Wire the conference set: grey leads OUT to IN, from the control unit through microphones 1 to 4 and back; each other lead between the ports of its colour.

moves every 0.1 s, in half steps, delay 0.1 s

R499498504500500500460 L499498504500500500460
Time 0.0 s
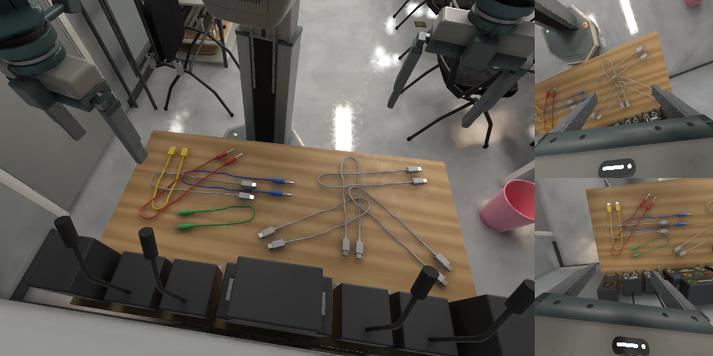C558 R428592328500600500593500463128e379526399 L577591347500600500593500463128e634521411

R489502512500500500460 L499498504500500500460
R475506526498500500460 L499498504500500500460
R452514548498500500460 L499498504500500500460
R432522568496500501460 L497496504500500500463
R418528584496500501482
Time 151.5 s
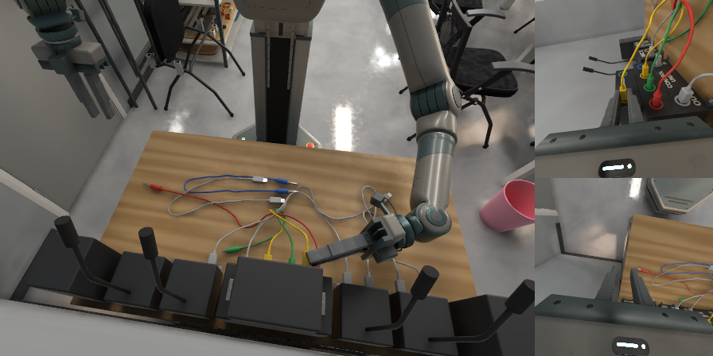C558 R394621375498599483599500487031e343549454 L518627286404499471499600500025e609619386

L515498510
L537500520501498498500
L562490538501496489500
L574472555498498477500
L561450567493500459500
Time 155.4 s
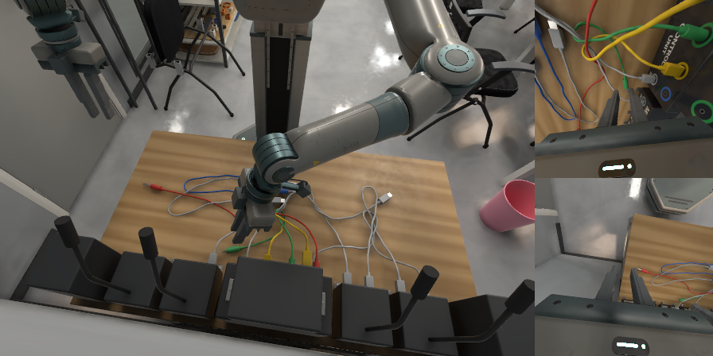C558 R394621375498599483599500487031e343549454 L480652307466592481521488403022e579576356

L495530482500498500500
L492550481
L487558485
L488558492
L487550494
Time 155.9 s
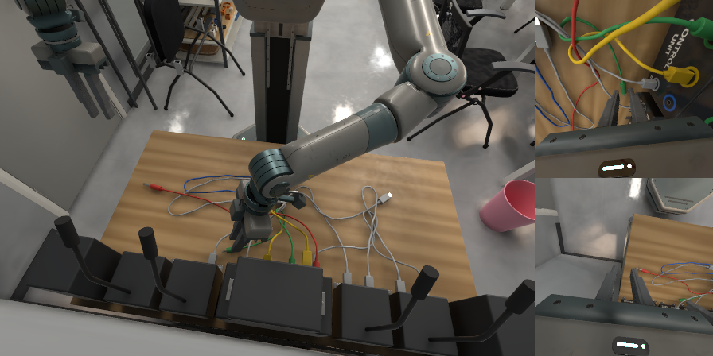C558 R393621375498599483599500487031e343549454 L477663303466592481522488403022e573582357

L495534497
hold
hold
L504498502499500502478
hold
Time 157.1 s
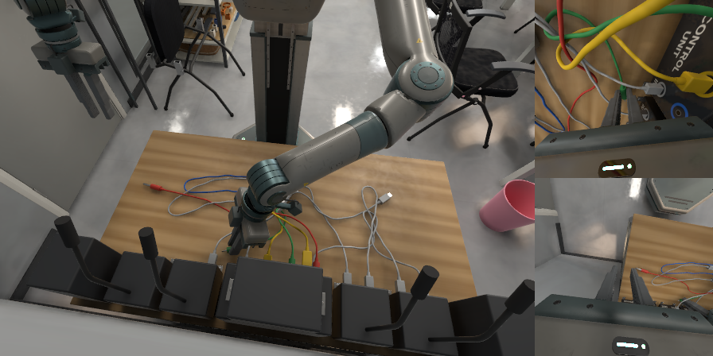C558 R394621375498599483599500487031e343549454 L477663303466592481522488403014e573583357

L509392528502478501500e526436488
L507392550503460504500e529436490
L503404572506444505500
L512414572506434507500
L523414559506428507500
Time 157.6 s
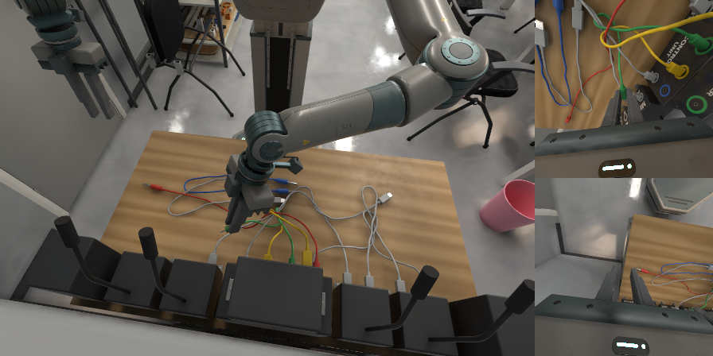C558 R394621376498599483599500487031e343548454 L478641315471591471555491417014e579571355

L542416529503424508500
L555418501503422508500
L564424473502422510500
L565434451502424510500e510466498
L557460425500428509500
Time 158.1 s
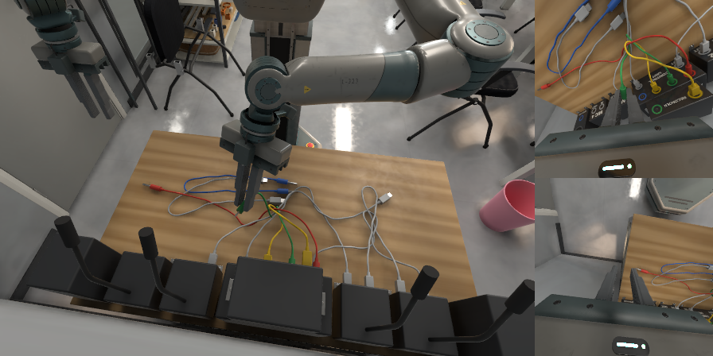C558 R394621375498599483599500487031e343549454 L490625312485591460591497459014e584564355

L543486405499434506500
L523512409498452504500
L507522424496470503500
L501520456
L500510480
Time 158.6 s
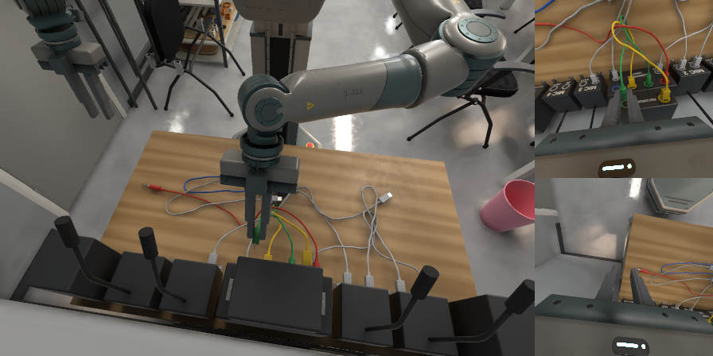C558 R393621375498599483599500487031e343549454 L493627296494590457599500487014e578565354

hold
hold
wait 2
L501498503
hold
L500498504
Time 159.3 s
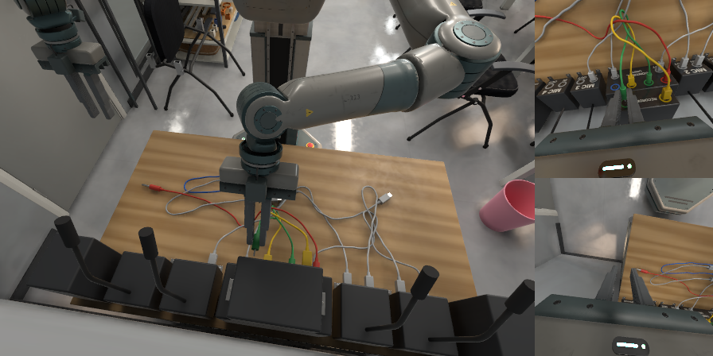C558 R394621375498599483599500487031e343549454 L493627295494590456599500486014e577565354

hold
hold
hold
hold
L503498499504500500500
L504498497507502499500
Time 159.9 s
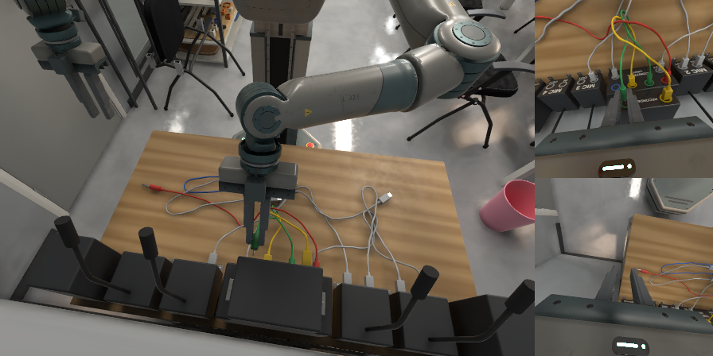C558 R394621375498599483599500487031e343549454 L493627295494590457599500486014e577565354

L503498495
L502498492
L501498489
L500496487
L500496487
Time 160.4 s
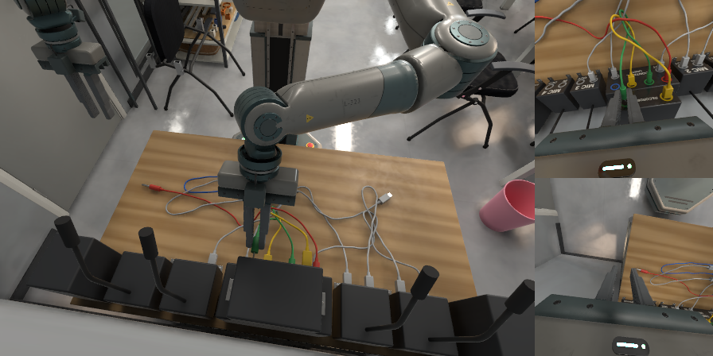C558 R394621375498599483599500487031e343549454 L493627293494591459599500486014e575565354

L500496487
L500498487
L501498485
L499498484
L499498484
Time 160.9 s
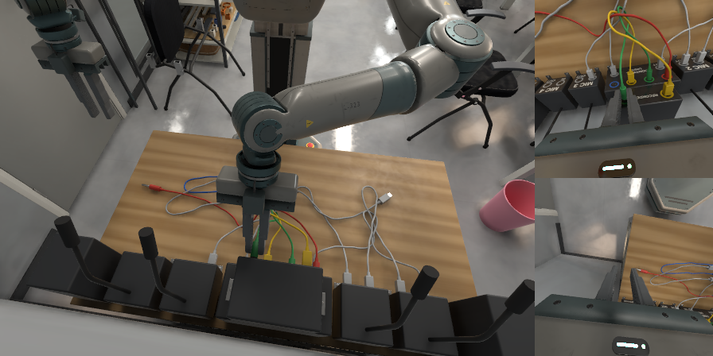C558 R394621376498599483599500487031e343549454 L493627291495592460599499486014e573565354

L499498479
L498498477
L498498472
L499498469
L501500498500500500500
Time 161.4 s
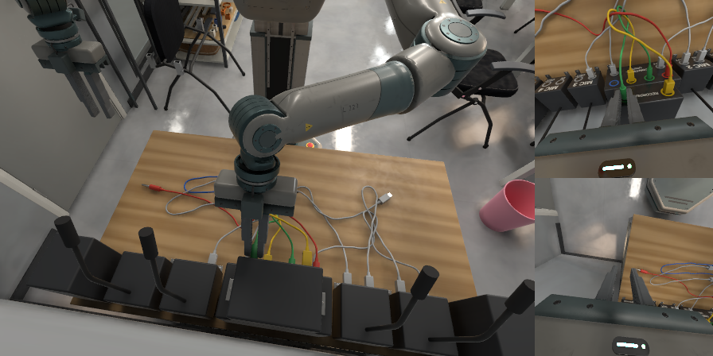C558 R394620376498598483599500487031e343549454 L492627289495592462599499486014e571565354

L501500498495500502500
L501500498495500502500
hold
hold
hold
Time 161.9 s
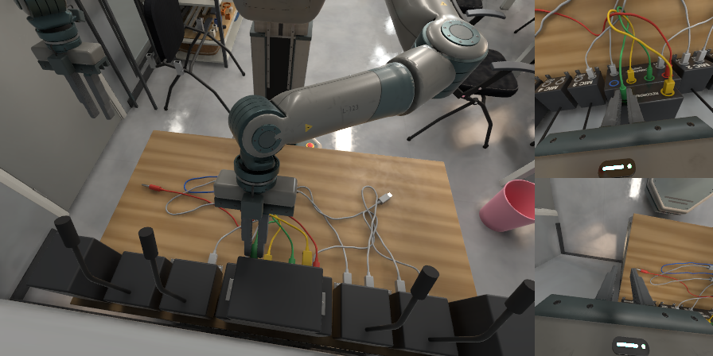C558 R394621375498599483599500487031e343549454 L492627289495592462599499486013e572565354

L502498496495500502500
L502498501
L501498503
L503498504
hold
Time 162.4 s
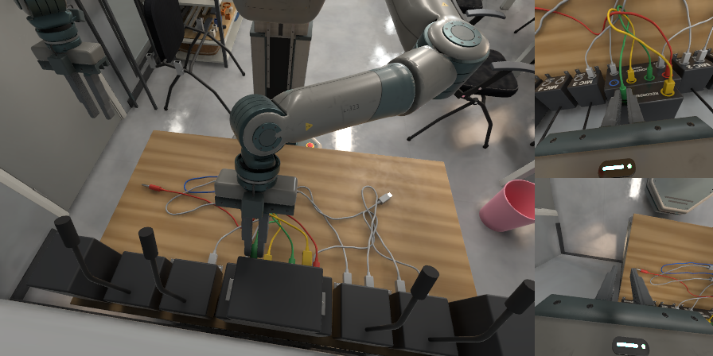C558 R394621375498599483599500487031e343549454 L492627289495592460599500486013e573565354

hold
hold
hold
L503498504500502500511
hold
hold
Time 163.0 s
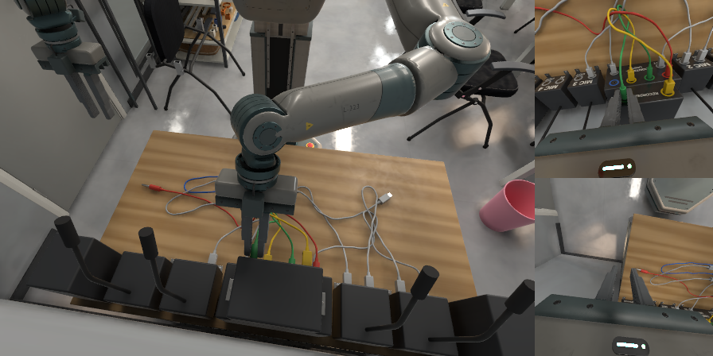C558 R394621375498599483599500487031e343549454 L492627290494591460599500485024e573565354

hold
L503490508500500500506
L505476522
L511454543
L520434565
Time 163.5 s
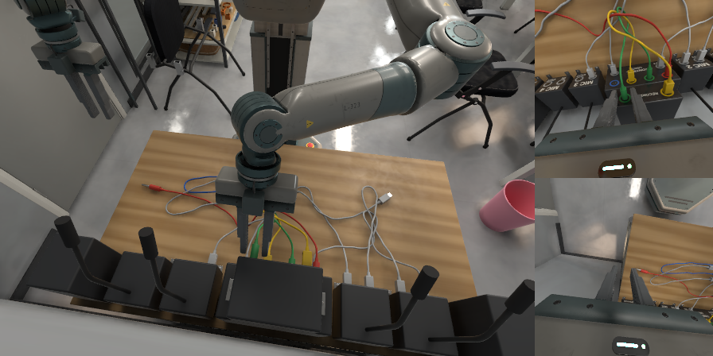C558 R393621375498599483599500487031e343549454 L493624293494591460599500485030e575564354

L541432577e557468505
L569448579e583470511
L596472574500502500500
L612494566500504500500
L619502561
